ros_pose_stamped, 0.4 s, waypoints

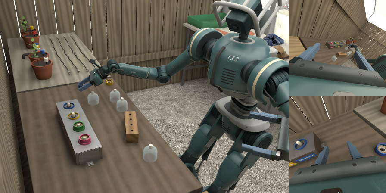R 633 -504 90, 83 -18 -52, -21 -98 -1, 59. L 368 434 359, 63 -78 -7, -72 -61 32, 110. Base. Camera 925 881 825, -39 -78 -50, -90 42 4
right_pose: {position: {x: 0.6328, y: -0.5043, z: 0.0900}, orientation: {x: 0.868, y: -0.095, z: 0.486, w: 0.050}}
right_gripper: {position: 0.0586}
left_pose: {position: {x: 0.3678, y: 0.4344, z: 0.3591}, orientation: {x: 0.702, y: -0.205, z: 0.560, w: 0.389}}
left_gripper: {position: 0.1100}
base: {forward: 0.0000, left: 0.0000, turn_left: 0.000}

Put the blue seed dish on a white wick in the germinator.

right_pose: {position: {x: 0.5937, y: -0.6507, z: 0.0552}, orientation: {x: 0.848, y: -0.206, z: 0.476, w: 0.110}}
left_pose: {position: {x: 0.3678, y: 0.4343, z: 0.3591}, orientation: {x: 0.702, y: -0.205, z: 0.560, w: 0.389}}
base: {forward: 0.0000, left: -0.0001, turn_left: 0.000}
